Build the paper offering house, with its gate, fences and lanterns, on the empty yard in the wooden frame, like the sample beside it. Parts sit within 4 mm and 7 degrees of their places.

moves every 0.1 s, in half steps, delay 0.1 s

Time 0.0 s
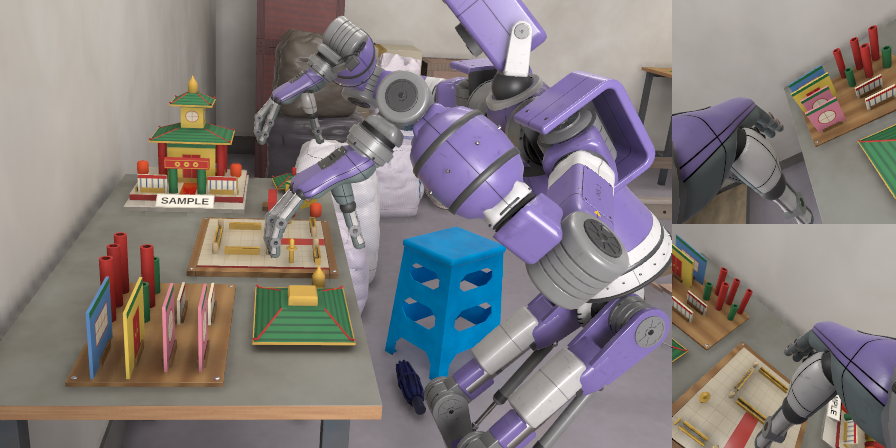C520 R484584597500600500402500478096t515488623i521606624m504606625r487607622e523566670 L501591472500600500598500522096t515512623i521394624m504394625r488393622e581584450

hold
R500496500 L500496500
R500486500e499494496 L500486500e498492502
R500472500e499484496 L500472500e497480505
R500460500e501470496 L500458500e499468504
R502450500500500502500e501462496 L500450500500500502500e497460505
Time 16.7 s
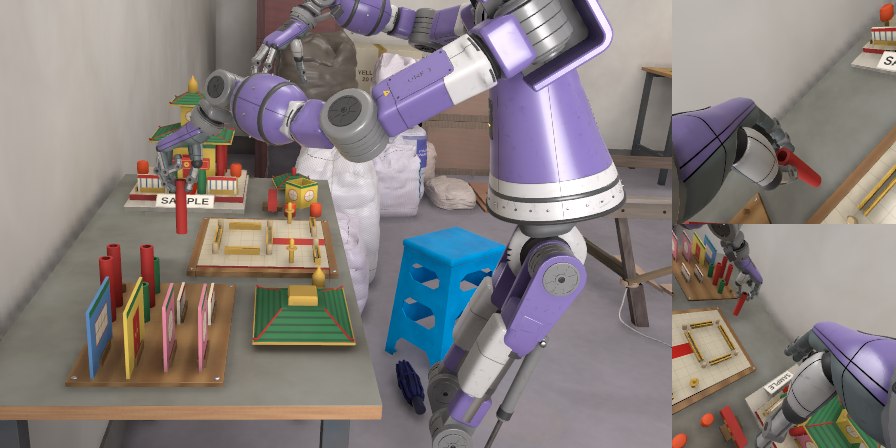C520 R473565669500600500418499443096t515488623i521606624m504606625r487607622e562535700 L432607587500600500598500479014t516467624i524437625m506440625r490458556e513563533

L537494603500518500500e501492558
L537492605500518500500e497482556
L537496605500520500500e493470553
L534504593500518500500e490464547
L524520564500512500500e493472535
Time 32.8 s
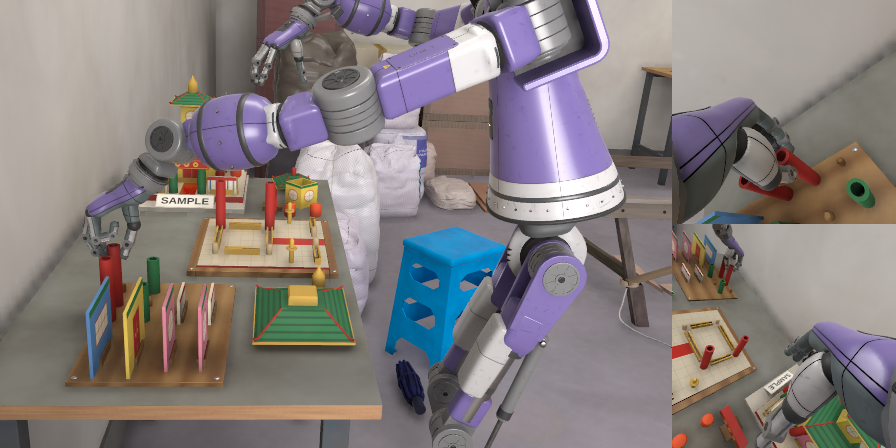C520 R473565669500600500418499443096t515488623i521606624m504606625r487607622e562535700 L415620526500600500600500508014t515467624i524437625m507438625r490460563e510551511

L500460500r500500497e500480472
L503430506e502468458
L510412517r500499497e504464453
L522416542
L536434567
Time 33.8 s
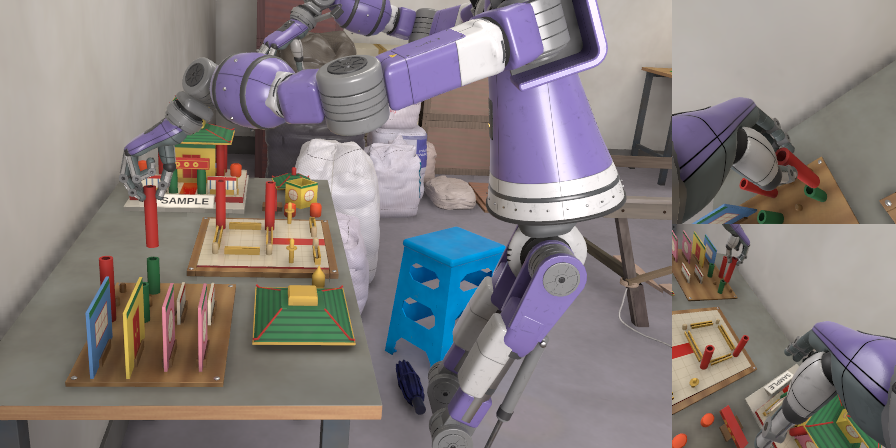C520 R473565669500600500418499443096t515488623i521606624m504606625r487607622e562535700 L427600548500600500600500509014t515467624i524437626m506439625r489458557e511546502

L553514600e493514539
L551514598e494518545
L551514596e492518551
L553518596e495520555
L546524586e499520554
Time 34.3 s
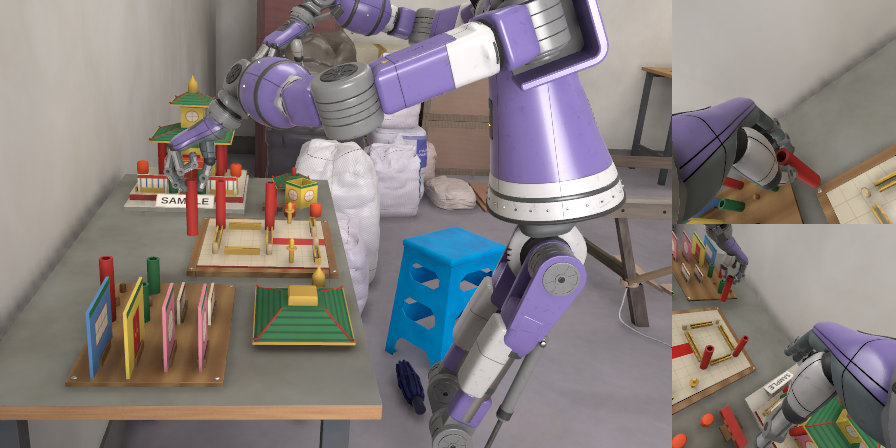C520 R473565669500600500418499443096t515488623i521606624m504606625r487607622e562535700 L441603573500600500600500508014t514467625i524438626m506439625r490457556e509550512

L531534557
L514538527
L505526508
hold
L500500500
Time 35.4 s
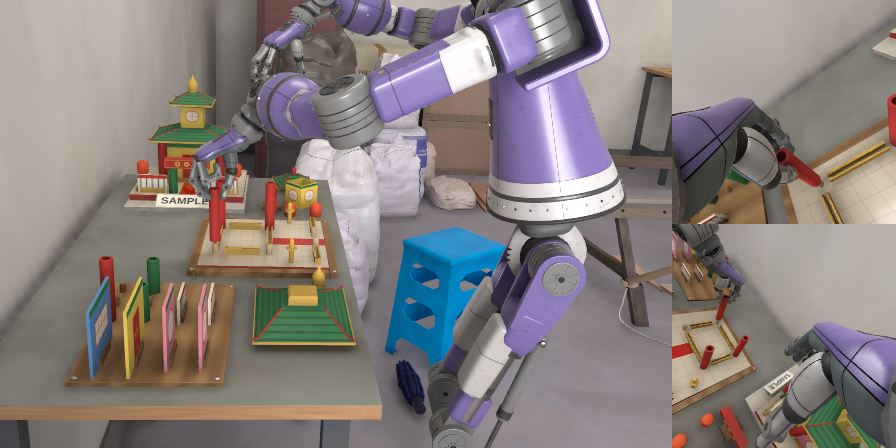C520 R473565669500600500418499443096t515488623i521606624m504606625r487607622e562535700 L448611586499600501600501508014t514467625i524438626m506439625r490457556e510555521

L500522500
L500524500
L500524500
L500522500
L500514500
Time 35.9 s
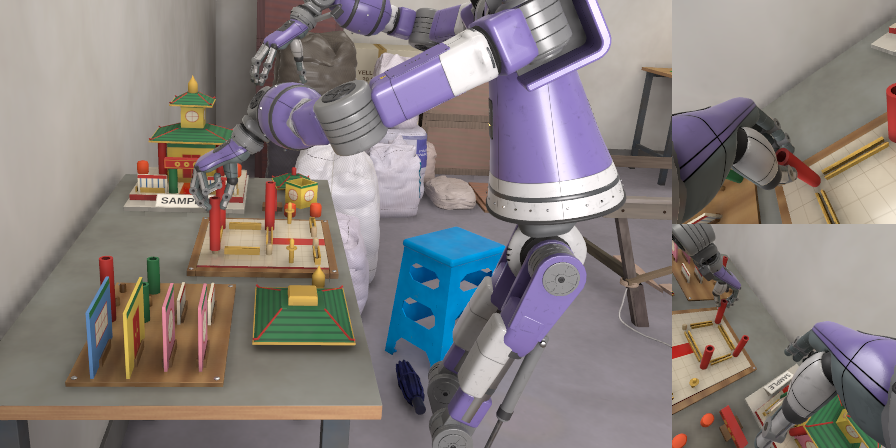C520 R473565669500600500418499443096t515488623i521606624m504606625r487607622e562535700 L448617586499600502600501509014t514467625i524438626m506439625r490457556e511558521

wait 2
Lt500493498i499504499m500503499
L500500500t500498500i500502500m500501500
Lt500501500i500499500m500499500
Lt500501500i500499500
Lt500502500i500498500m500498500
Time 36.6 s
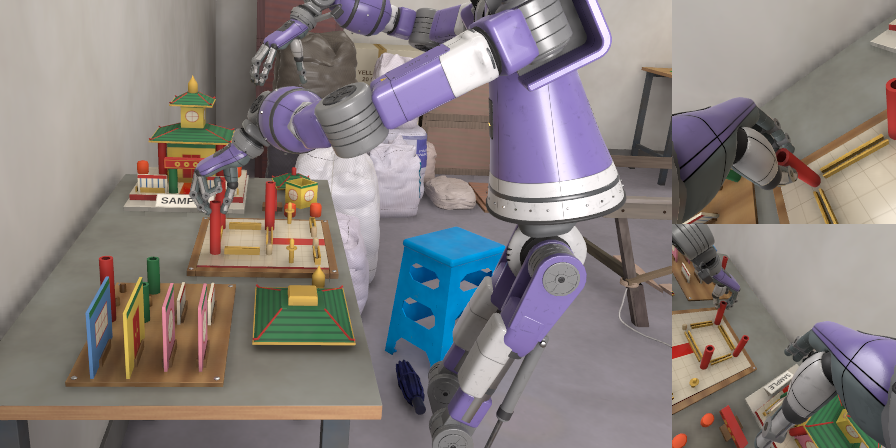C520 R473565669500600500418499443096t515488623i521606624m504606625r487607622e562535699 L448618586499600502600501509016t514469625i524437626m506438626r490457556e511559522

Lt500502500i500497500m500497500
Lt500506500i500494500m500494500r500501502
Lt501509500i500492500m500492500r500501505
Lt501501500i500500499m500499500r500503506
L500486500t501502500i500499500m500498500r500502506
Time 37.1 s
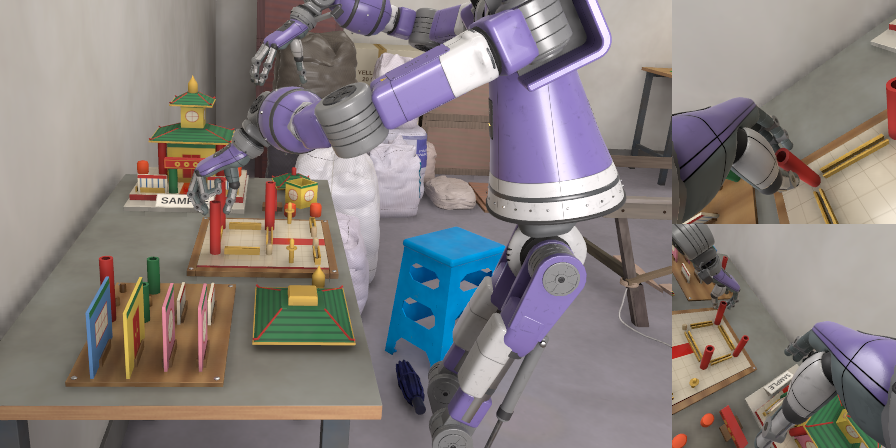C520 R473565669500600500418499443096t515488623i521606624m504606625r487607622e562535700 L448618586499600502600501509031t515476625i524429626m506431626r490458559e511559522

L500466498m500499500r500501505
L492440483500498500500t500502499i500498500e486470477
L482426459500496500500r500500502e487460463
L470438430500494500500e494464450
L462470409500492498500e503476446
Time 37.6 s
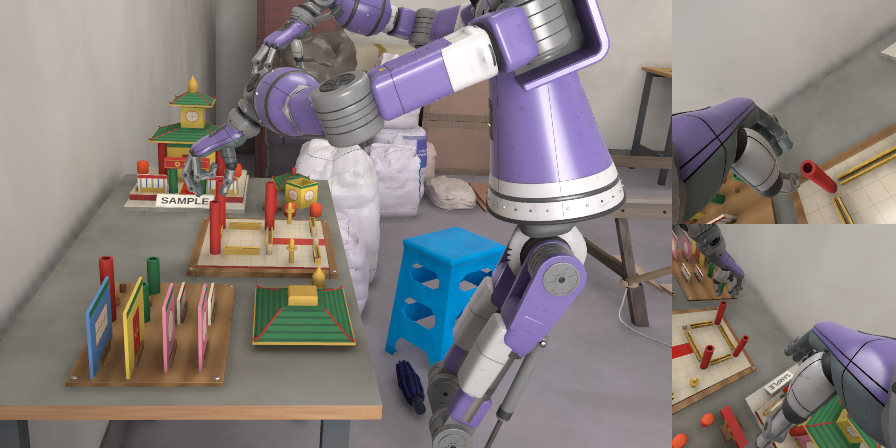C520 R473565669499600500418499443096t515488623i521606624m504606625r487607622e562535700 L445605580498600502599502510032t515477624i524429625m506430626r490460565e509554517

L457498395498490498500
L452500392498488500500r500500501
L453502394500488500500
L454506392500488498500
L454506390500488498500e509486465
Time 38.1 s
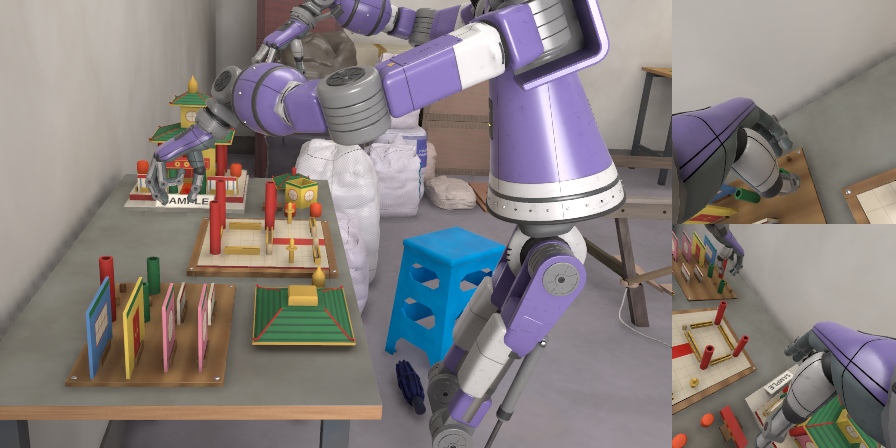C520 R473565669500600500418499443096t515488623i521606624m504606625r487607622e562535700 L434604554499600501598501520032t515477624i524429625m506430626r490460566e511550505

L455504394500490500500e506484471
L452502392498490500500e504486478
L455504394498490500500e501490488
L456510393500488500500e498492498
L457512397500488500500e495492508
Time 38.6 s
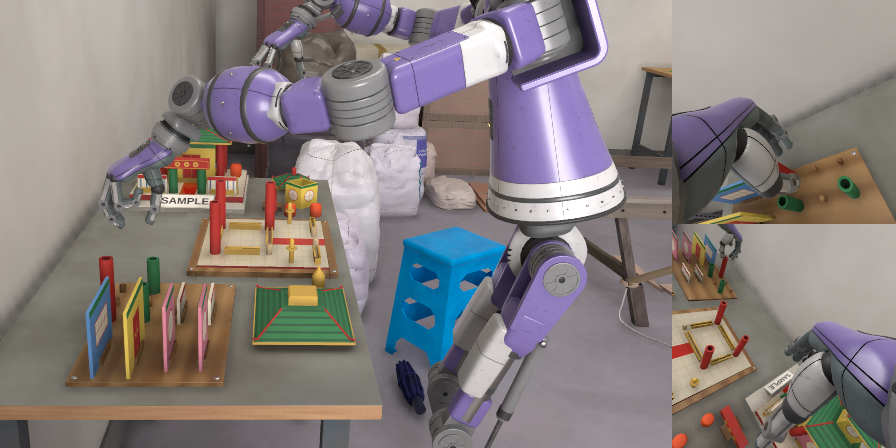C520 R473565669500600500418499443096t515488623i521606624m504606625r487607622e562535700 L422606526500600500596500529032t515477624i524429625m506430626r490460566e513547498

L467524421
L480538460498496502500
L493532485498498502500
hold
L500502498
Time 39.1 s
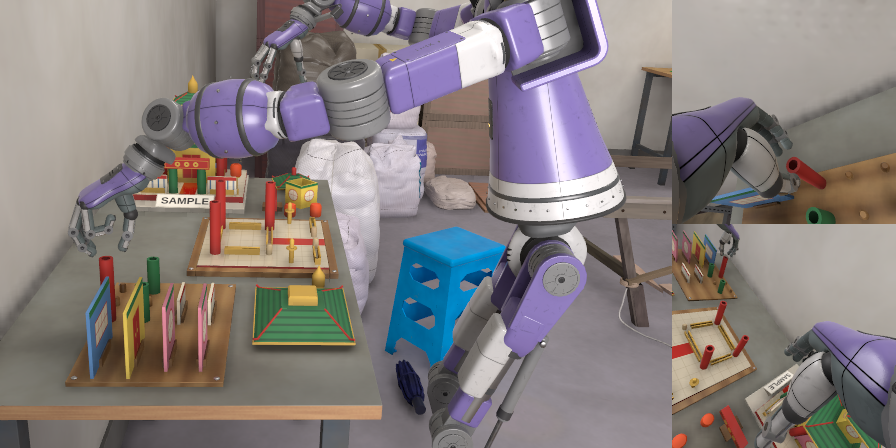C520 R473565669500600500418499443096t515488623i521606624m504606625r487607622e562535700 L416612512500600500594500534032t515477624i524429625m506430626r490460566e511547502

L500502500
hold
Li500501500m500502500
L500510502t500496500i500505500m500506500
L500526502
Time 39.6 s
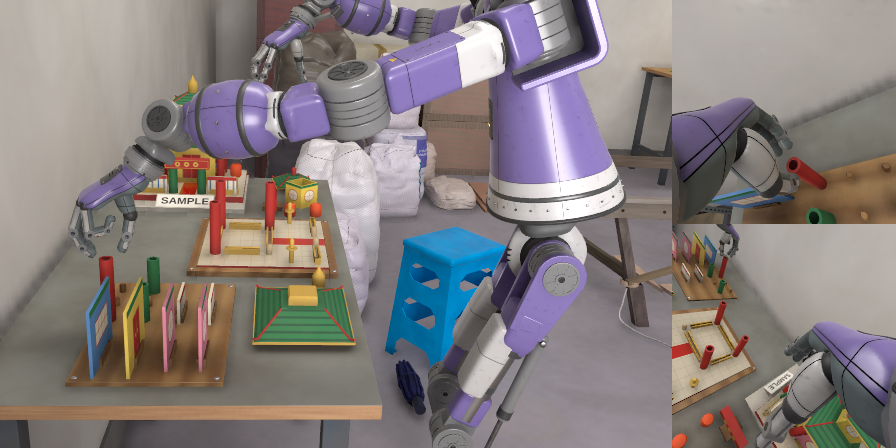C520 R473565669500600500418499443096t515488623i521606624m504606625r487607622e562535700 L416612512500600500594500534031t515477624i524430625m506431626r490460566e511547502

L498536502t500496500i500505500m500506499
L498536502t500497500i500505500m500506499
L500526500t500497500i500505500m500505500
L500516500t500497500i500505500m500504500
Lt500496500i500505500m500504500
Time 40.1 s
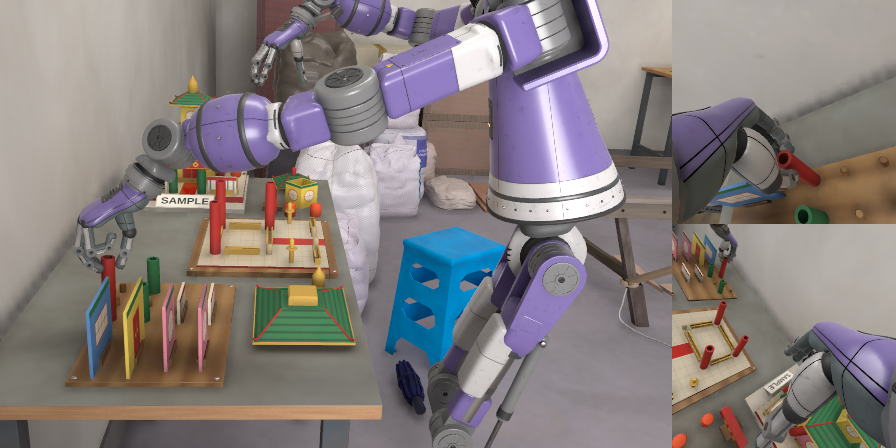C520 R473565669500600500418499443096t515488623i521606624m504606625r487607622e562535700 L416619512500600500594500534018t515472624i524437626m506439625r490460566e511550507

Lt499500500i500501500m501500500
Lt500496499i499502499m500502499r500500499
Lt501491497i499503498m500503498r500500497
Lt501491498
Li499505499m500504499r500500497
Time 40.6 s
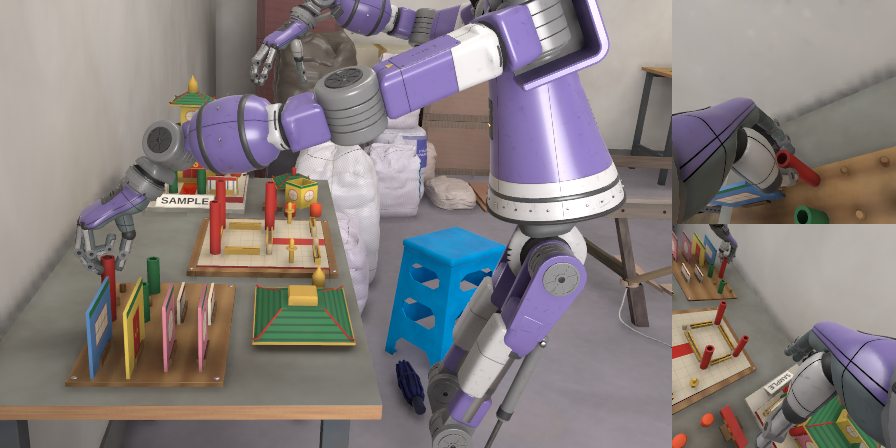C520 R473565669500600500418499443096t515488623i521606624m504606625r487607622e562535700 L416620512500600500594500534014t515470624i524439625m506441625r490460564e511550508

Lr500500497
L500488500
L502470500r500500497
L509442511
L520422524r500499497
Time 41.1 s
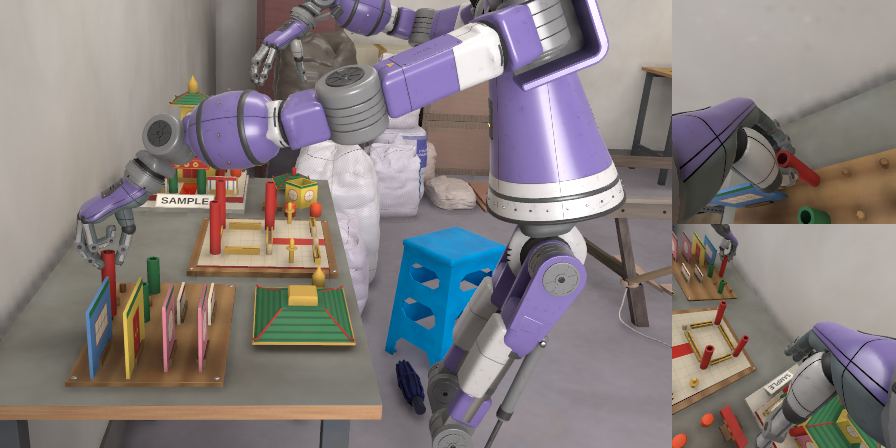C520 R473565669500600500418499443096t515488623i521606624m504606625r487607622e562535700 L416616512500600500594500534014t515470624i524440626m506442625r490460560e511550506

L536430549e514476451
L554460570e515488463
L566484587r500499498
L568496588
L568500590
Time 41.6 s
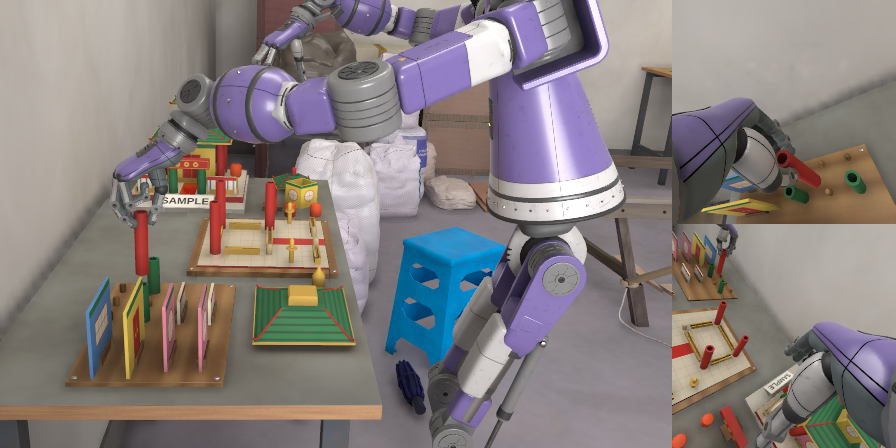C520 R473565669500600500418499443096t515488623i521606624m504606625r487607622e562535700 L426604525499600500594501534014t515470624i524440626m506442625r490459557e515546495

L568502588r500499499
L570502590e497512514
L568500586
L566500589
L566502589
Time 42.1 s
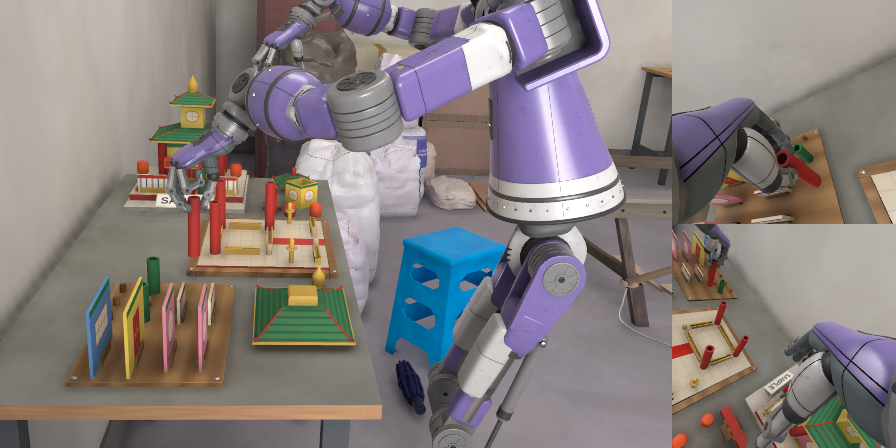C520 R473565669500600500418499443096t515488623i521606624m504606625r487607622e562535700 L446604550499600500594501534014t515470624i524440626m506442625r490457556e515550497

L568502590
L568500588e488516547
L566500587e487514553
L566500587e489516559
L568506586e494522565
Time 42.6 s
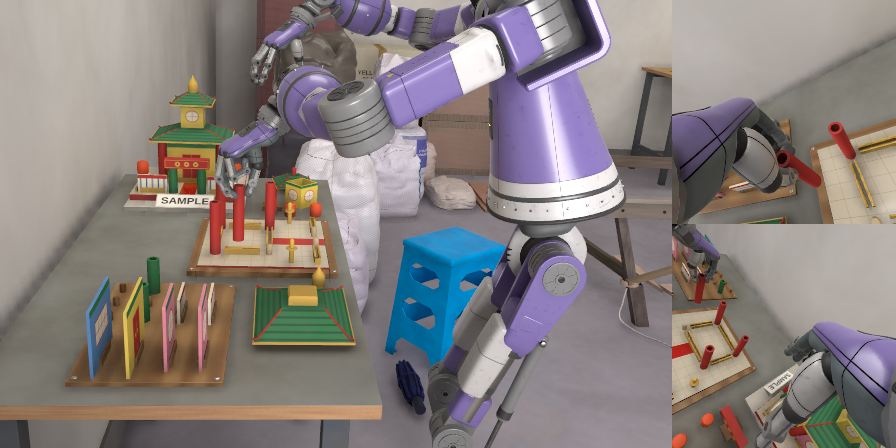C520 R473565669500600500418499443096t515488623i521606624m504606625r487607622e562535700 L463604573499600500594501534014t515470624i524440626m506442625r490457556e513555508

L563510583e498522566
L547522560
L527532536
L509530509
L502516502
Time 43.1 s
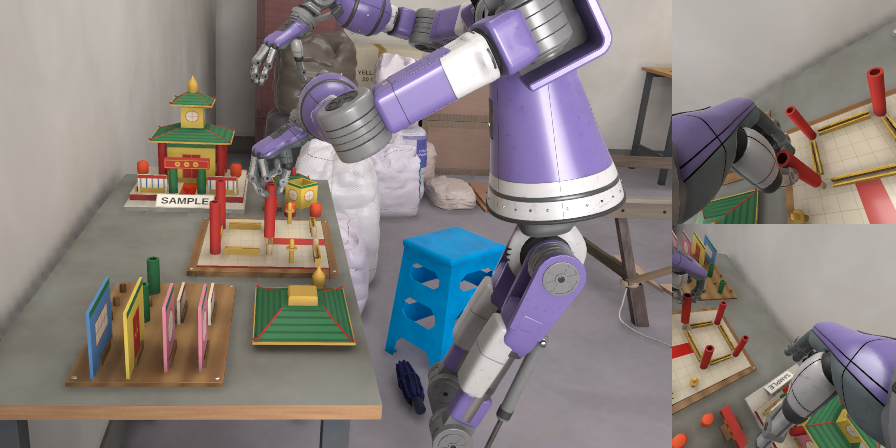C520 R473565669500600500418499443096t515488623i521606624m504606625r487607622e562535699 L475609588500600500594500534014t515470624i524440626m506442625r490457556e513561522

hold
hold
L498504498502500500500
L496508496504500500500
L498514496
L500518498
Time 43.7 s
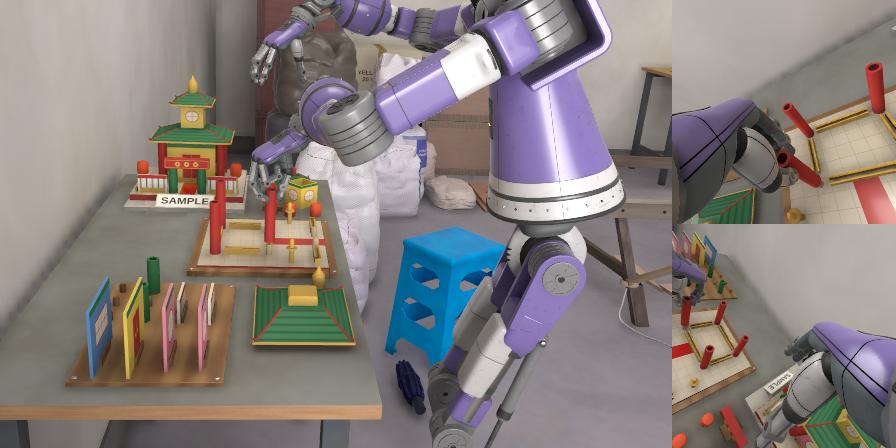C520 R473565669500600500418499443096t515488623i521606624m504606625r487607622e562535699 L475611588500600501594500534014t515470624i524440626m506442625r490457556e514562521

L500524500
L500524500
L500524500
L500522500
L500514500
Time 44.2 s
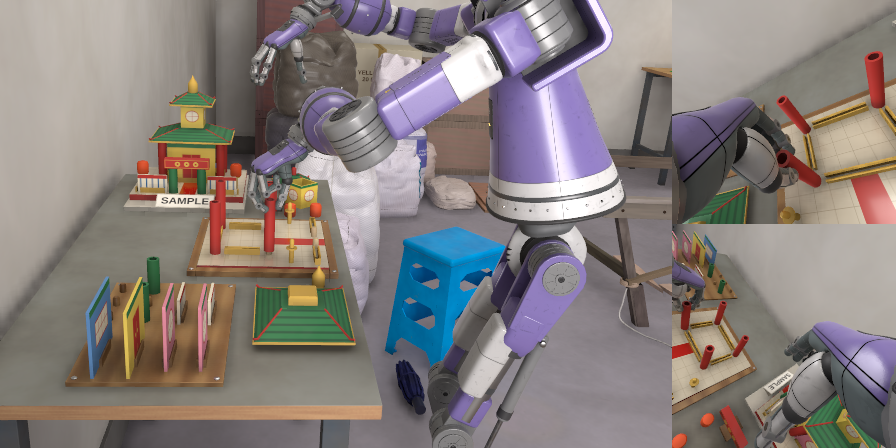C520 R473565669500600500418499443096t515488623i521606624m504606625r487607622e562535699 L475617588500600502594499534014t515470624i524440626m506442625r490457556e515564521

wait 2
Lt501494499i500503499m500503499
L500500500t500498500i500501500m500501500
Lt500501500i500499500m500499500
Lt500501500i500498500m500498500
Lt500502500i500498500m500498500
Lt500502500i500497500m500497500
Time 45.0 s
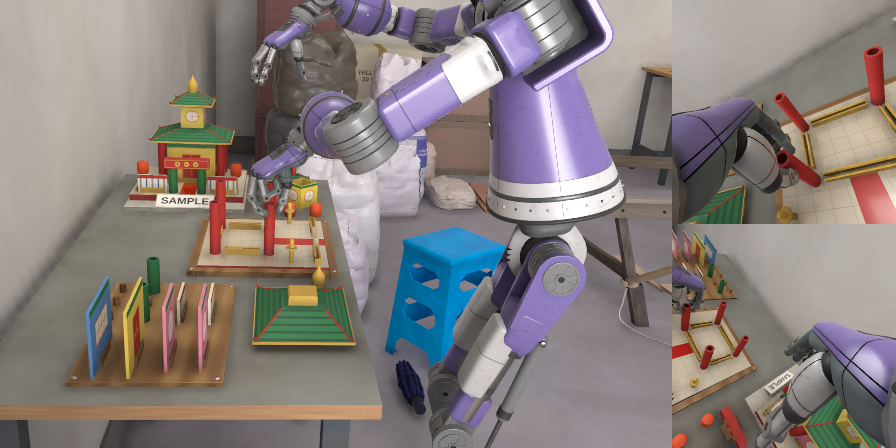C520 R473565669500600500418499443096t515488623i521606624m504606625r487607622e562535699 L475618588500600502594499534017t515472625i524439626m506441625r490457556e515565521

Lt500505500i499493500m500493500r500501502
Lt500507500i500491500m500489500r500501505
Lt500505500r500501505
Lt500502500r500501505
Lt500498500i500501500m500501500r500501505
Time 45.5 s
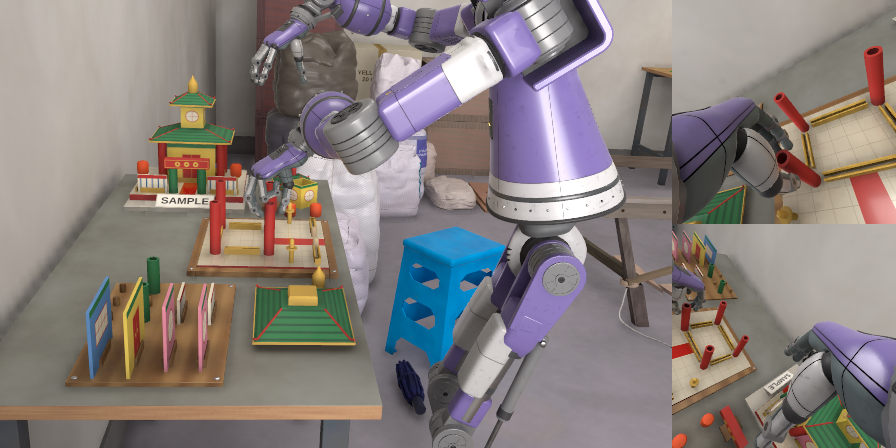C520 R473565669500600500418499443096t515488623i521606624m504606625r487607622e562535699 L475618588500600502594499534033t515478625i524429626m506430625r490458560e516565522

L500488500m500502500r500501505
L500470500
L496454482e486476477
L492444455500504498500
L487456423500506498500
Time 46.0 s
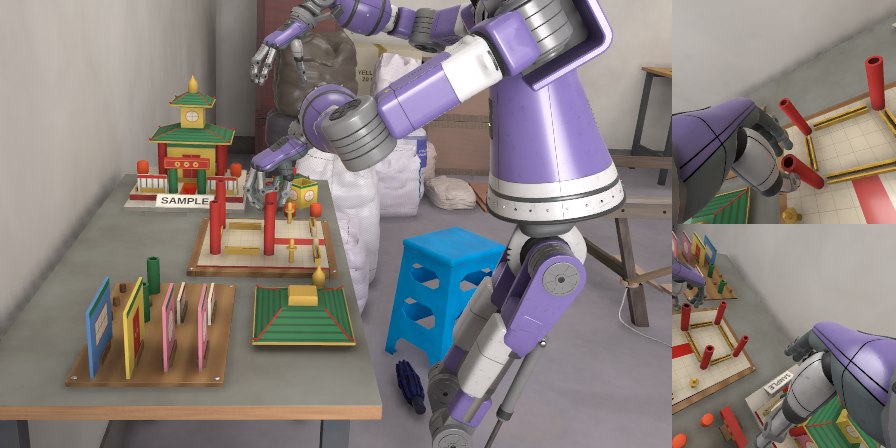C520 R473565669500600500418499443096t515488623i521606624m504606625r487607622e562535700 L475613587500600502594500534031t515476625i524430626m506431625r490460566e514563520

L485480403500508500500
L486502391500508500500e529478397
L484508387498508500500e535474397
L484508391498508500500e540472406
L484510391500508500500e546472410
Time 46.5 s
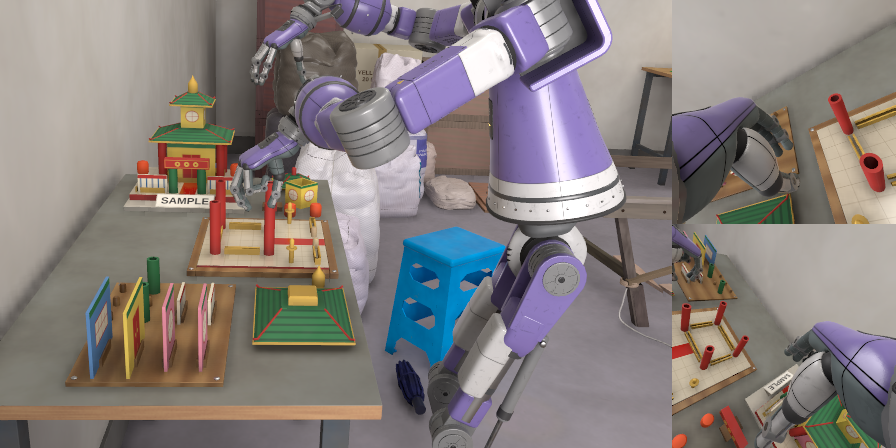C520 R473565669499600500418499443096t515488623i521606624m504606625r487607622e562535700 L471608563500600501596500527031t515476625i524430626m506431625r490460566e518556497

L484508391500506500500e549468415
L484508389500506500500e551466423
L484508391500508500500e552466431
L484508391500508500500e553464439
L484508389500508500500e551464445
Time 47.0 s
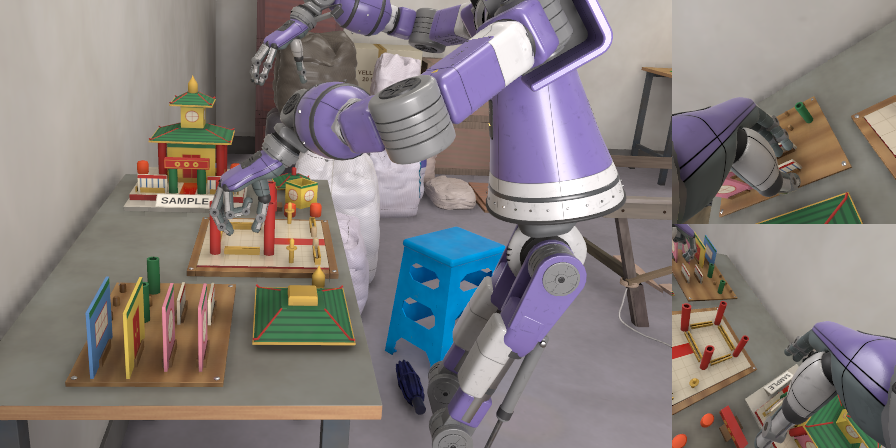C520 R473565669499600499418499443096t515488623i521606624m504606625r487607622e562535700 L467610535500600501598500521031t515476625i524430626m506431625r490460566e531548476

L482504389500508500500
L484508389498508500500
L482506391498508500500
L484508389500508500500
L484508391500508500500
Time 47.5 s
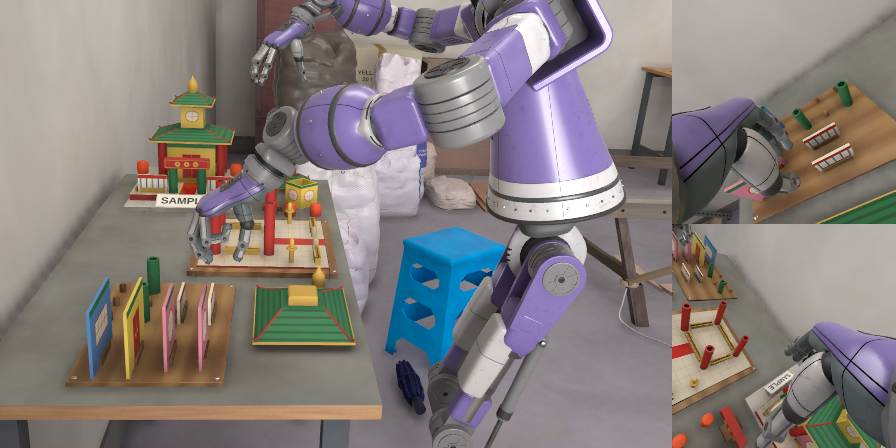C520 R473565669500600500418499443096t515488623i521606624m504606625r487607622e562535700 L463612506500600500599500513031t515476625i524430626m506431625r490460566e543540464

L488508407500506502500
L490504431
L495502462500502500500
L497500484
hold
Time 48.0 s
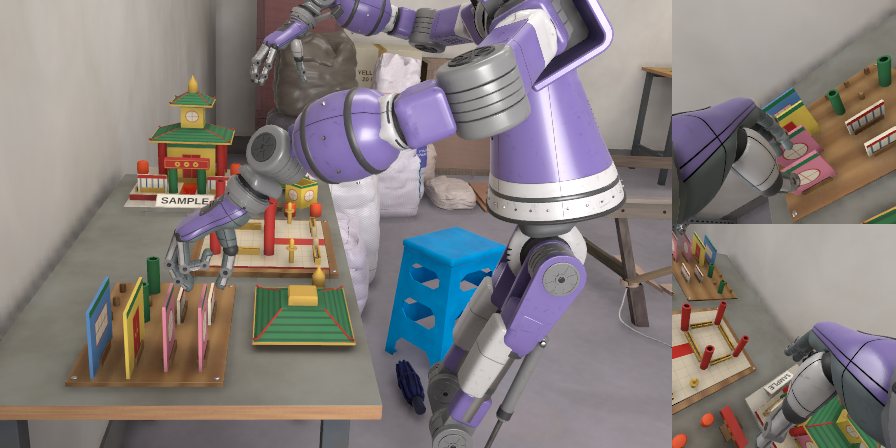C520 R473565669500600500418499443096t515488623i521606624m504606625r487607622e562535700 L460613486500600501600500509031t515476625i524430626m506431625r490460566e548536461

hold
L500502500t500499500i500502500m500501500
L498510498t500495500i500507500m500505500
L498522498m500505500
L498532500t500495500i500507500m500505500
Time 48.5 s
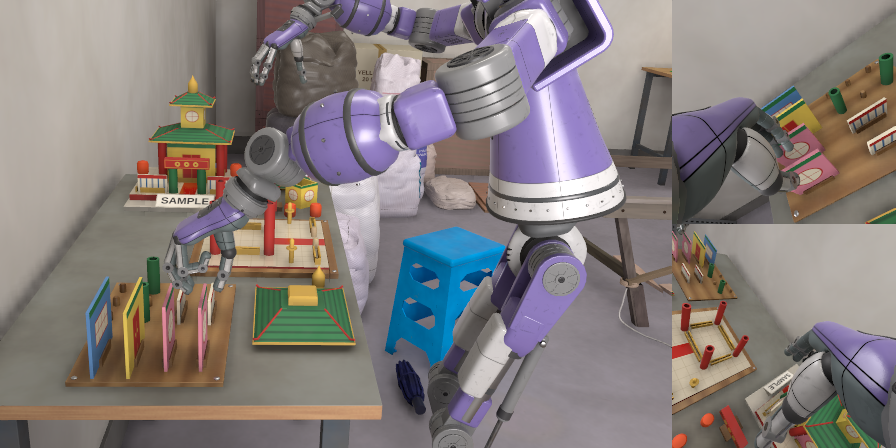C520 R473565669500600500418499443096t515488623i521606624m504606625r487607622e562535700 L459615485500600500600500509025t515474625i524434626m506433626r490460566e548536461

L498534500t500495500m500505500
L500530500t500498499i500503499m500502499
L500520500t500493498i499504498m500504498r500500498
L500510500t500499500i500500499m500501500r501500500
Lt500496499i500501500m500502500r500500499
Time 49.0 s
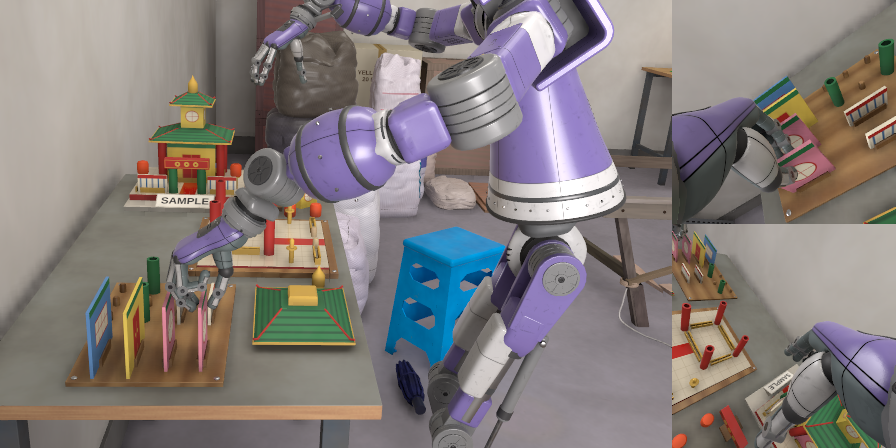C520 R473565669500600500418499443096t515488623i521606624m504606625r487607622e562535700 L459622485500600500600500509011t515466623i523442624m506439624r490460565e546540463

Lt500494499i500502500m500503500r500500497
Lm500503499r500500497
Lt500502502i500500501m500501501r500500502
Lt500500502i500502501m500503501
Lt500505501i500503501
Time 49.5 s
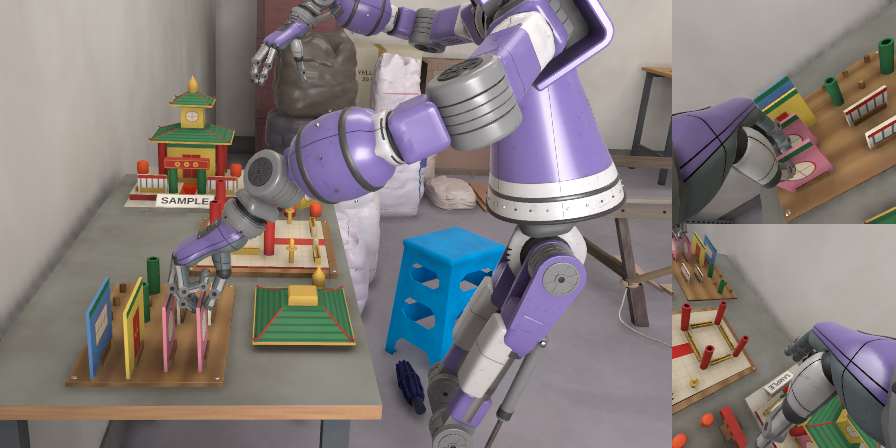C520 R473565669500600500418499443096t515488623i521606624m504606625r487607622e562535700 L459622485500600500600500509006t515463624i524442625m506442625r490460564e546540463

Li500505500m500505500
Li500506500m500505500
Lt500495499i500502499m500501499
Lt501489498i499503498m500502498r500500498
Lt501484496i498506497m499504497r500500497
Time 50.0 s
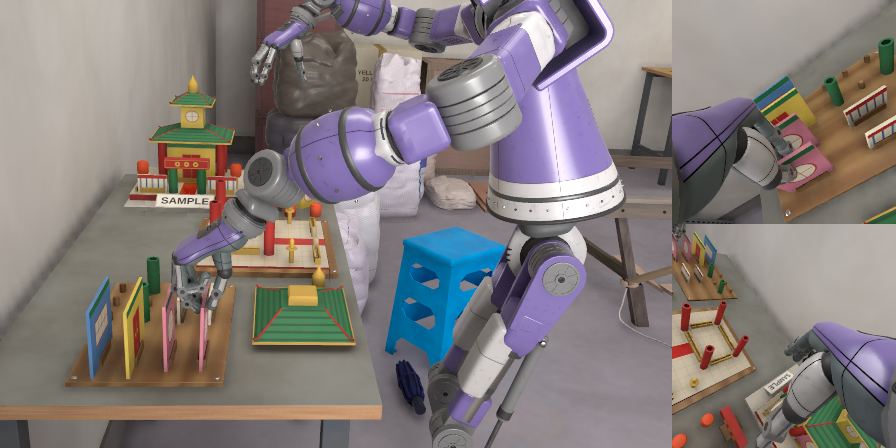C520 R473565669500600500418499443096t515488623i521606624m504606625r487607622e562535700 L459622485500600500600500509003t515465624i524448626m506447625r490460566e546540463

Lt501485495i498506496m499506497
L500498500i498508497m499507497r500500497
L500480500500502500500t501487496i498508497r500500497e501484494
L500456504e505474490
L500428522500508500500r500500497
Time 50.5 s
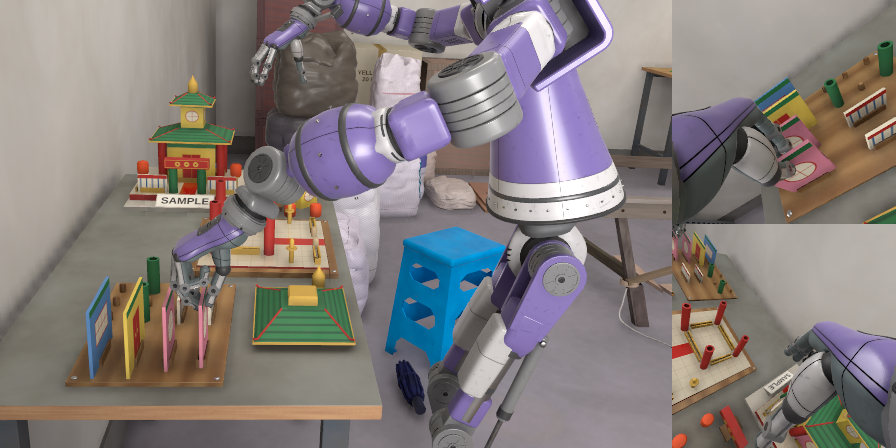C520 R473565669500600500418499443096t515488623i521606624m504606625r487607622e562535700 L459621485500600500600500508000t515462624i523447626m506447625r490459562e546539462

L500416546500516500500
L499428578500526500500
L499452602500534500500r500499497
L498472617500540500500
L498478617500540500500
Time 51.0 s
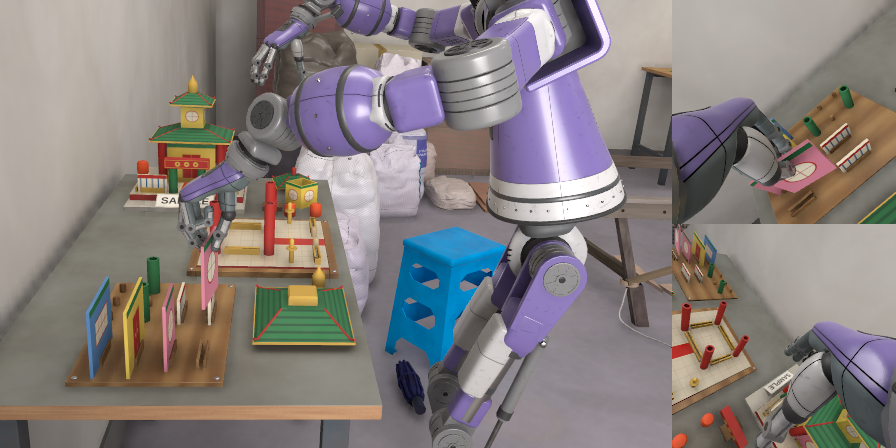C520 R473565669500600500418499443096t515488623i521606624m504606625r487607622e562535700 L459604500500600500600500491000t515462624i523447626m505447625r490459558e546534461

L498478619500540500500r500499499e454508528
L498480619500540500500e451506532
L499480621500540500500e445506539
L500482618502540498500
L500478616502540498500
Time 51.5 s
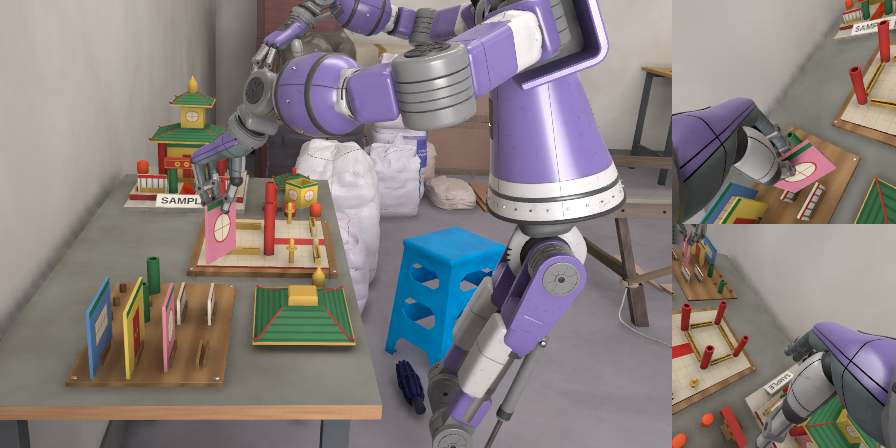C520 R473565669500600500418499443096t515488623i521606624m504606625r487607622e562535699 L459598533500600500589500454000t515462624i523447626m505447625r490458556e534536469

L498478617500540500500
L499480621500540500500
L499480621502540500500
L498480617502538500500e444498569
L498478617500540502500
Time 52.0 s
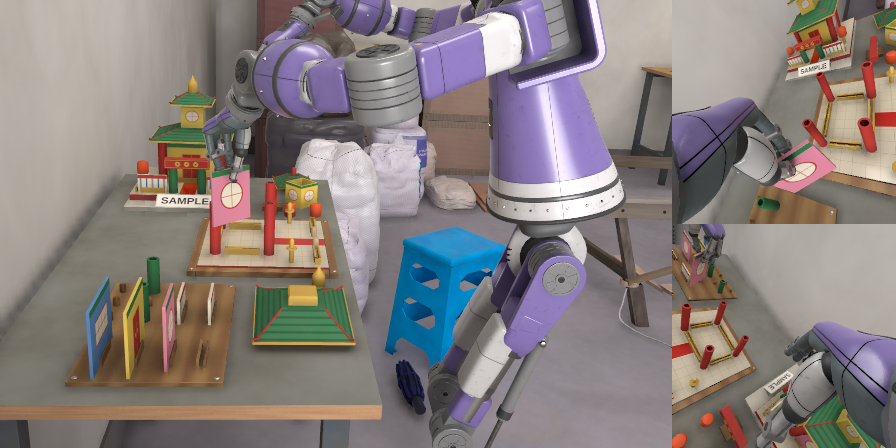C520 R473565669500600500418500443096t515488623i521606624m504606625r487607622e562535699 L459593563501600500567500426000t515462624i523447626m505447625r490458556e520539483

L500480614500540500500
L500480618500540500500
L498480617500538500500
L500480618502540500500
L499486621502540500500
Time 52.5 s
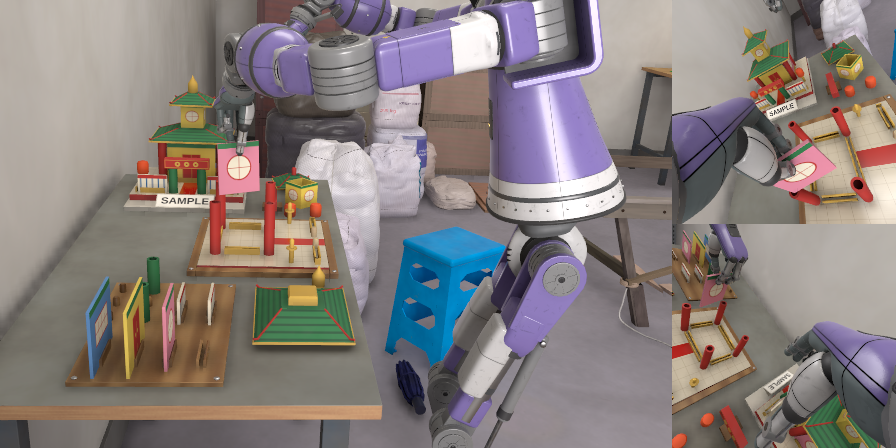C520 R473565669500600500418499443096t515488623i521606624m504606625r487607622e562535700 L458588593501600500537499407000t515462624i523447626m505447625r490458556e507538506

L498500615500538502500e480496620
L498536597500532502500
L500570574500524502500
L502602540500514500500
L500608518
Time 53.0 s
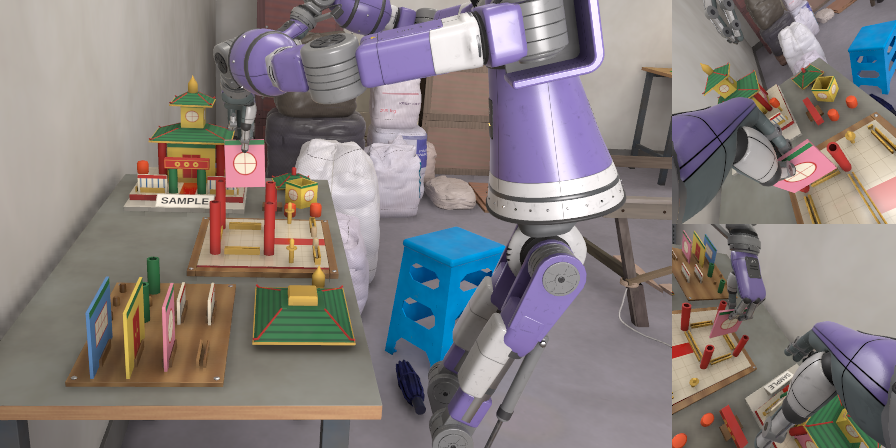C520 R473565669500600500418499443096t515488623i521606624m504606625r487607622e562535699 L458593617501600500511500401000t515462624i523447626m505447625r490458556e503541535

L498592502
L500564500500500502500
L500534498t500487495r500499500
hold
hold
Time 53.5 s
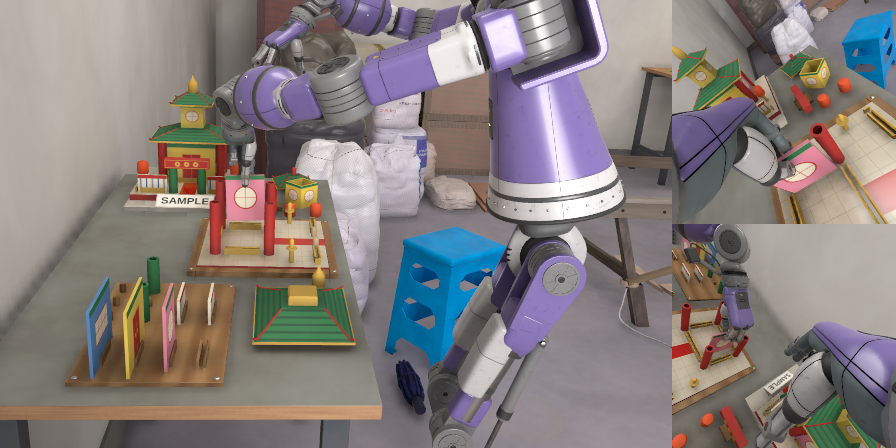C520 R473565669500600500418499443096t515488623i521606624m504606625r487607622e562535700 L459613619500600500508500400000t514462624i523447626m505447625r490457556e508550543

L498500498
hold
hold
L501500510500500502500
L502502518500500504500
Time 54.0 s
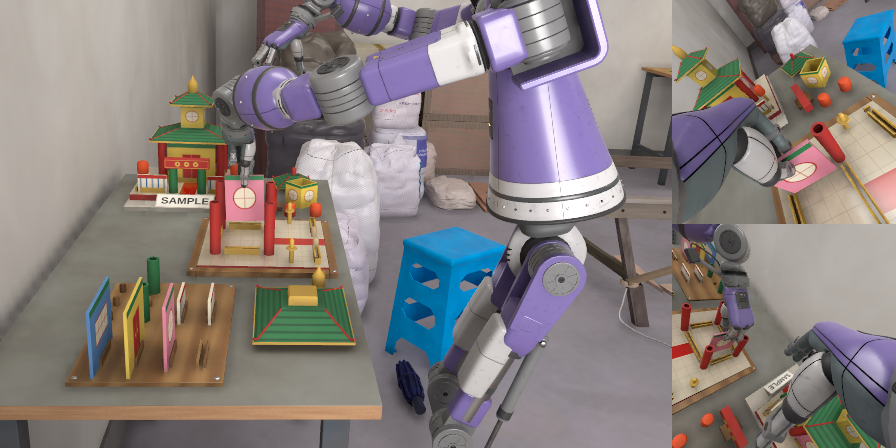C520 R473565669500600500418499443096t515488623i521606624m504606625r487607622e562535700 L458613619500600500508500400000t514462624i523447626m505447625r490457556e508550543

L502504524500500504500
L502504522502500504500
L500502518e499494512
L499504514500500504500e497490508
L499508508e499492508
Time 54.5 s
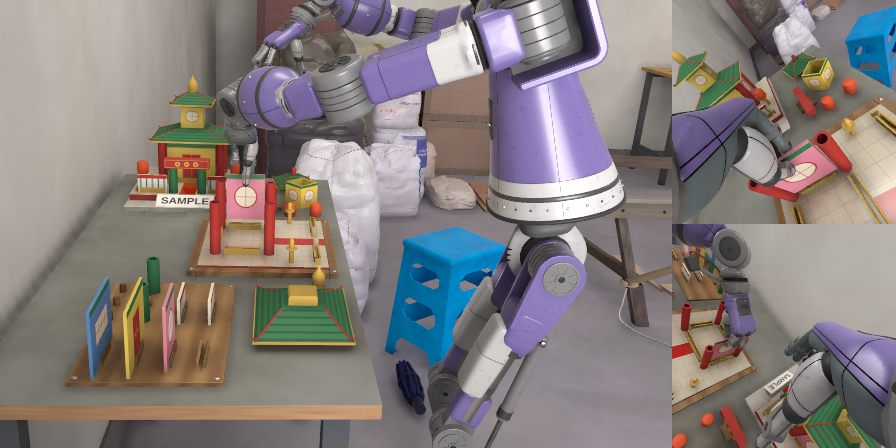C520 R473565669500600500418499443096t515488623i521606624m504606625r487607622e562535700 L458614624497600501508501400000t514462624i523447626m505447625r490457556e508550547

L502514504e503500508
L500520500
L500524500
L500522500
L502518500
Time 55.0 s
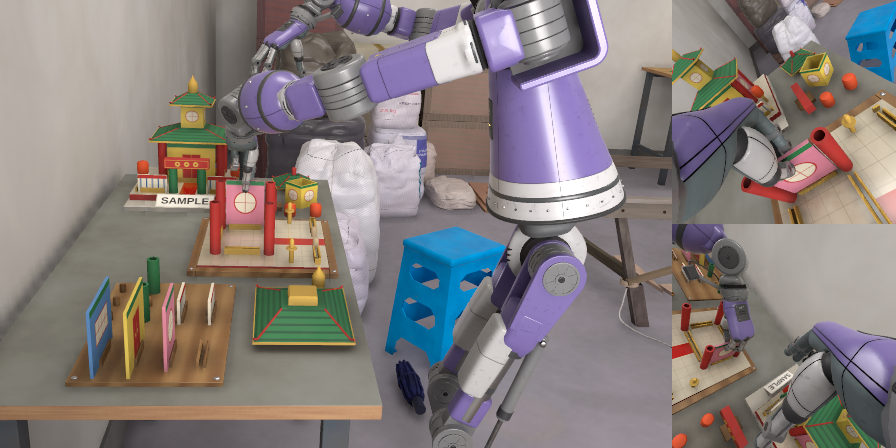C520 R473565669500600500418499443096t515488623i521606624m504606625r487607622e562535700 L458618625496600501508501400000t514462624i523447626m505447625r490457556e509550550

L500512498
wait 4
L500500500t500490497i499505498m500505498
Lt500497499i500502499m500502499
Lt500501500i500499500m500499500
Lt500501500i500499500
Lt500501500i500498500m500498500
L500498500t500502500i500497500m500497500
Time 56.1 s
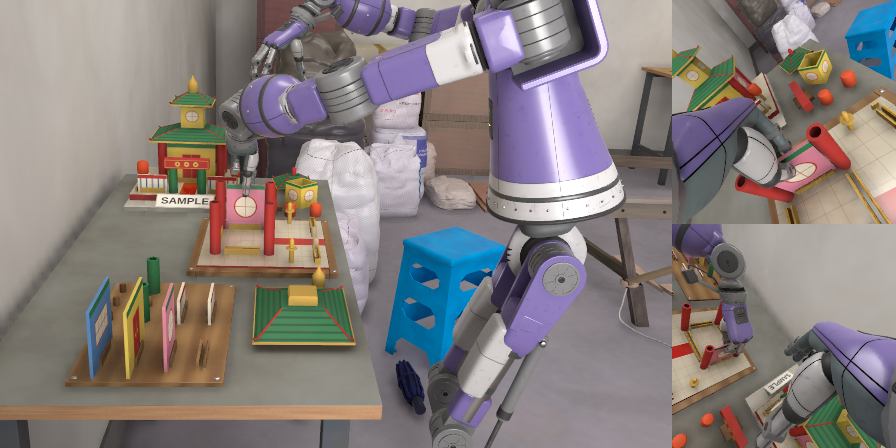C520 R473565669500600500418499443096t515488623i521606624m504606625r487607622e562535700 L458620625496600501508501400003t514464624i523446626m506446625r490457556e510551551

Lt500506500i500493500m500493500r500501501
Lt501507500i500491500m500492500r500501505
Lt501504500r500503507
Lt501502500r500502507
Lm501499500r500501505
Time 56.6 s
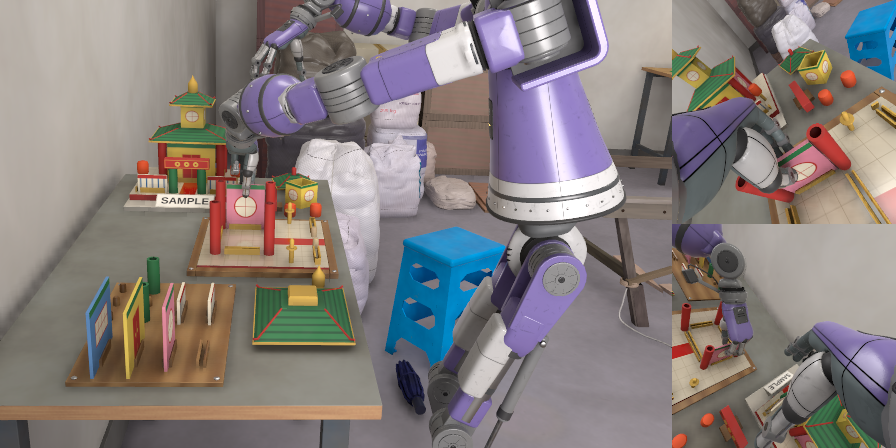C520 R473565669500600500418499443096t515488623i521606624m504606625r487607622e562535700 L458620625496600501508501400018t515470624i523437626m506437625r490458560e510551551

Lm501499500r500500503
hold
hold
hold
hold
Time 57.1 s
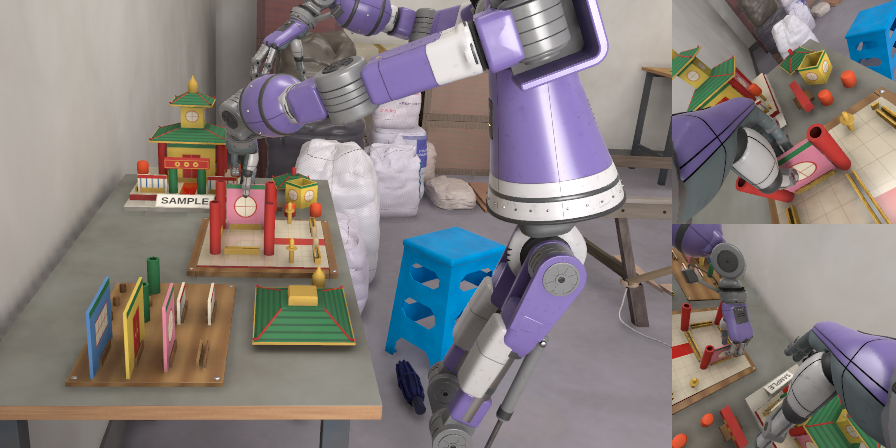C520 R473565669500600500418499443096t515488623i521606624m504606625r487607622e562535700 L458620625496600501508501400020t515471624i523436626m507436625r490460566e510551551

hold
hold
hold
hold
hold
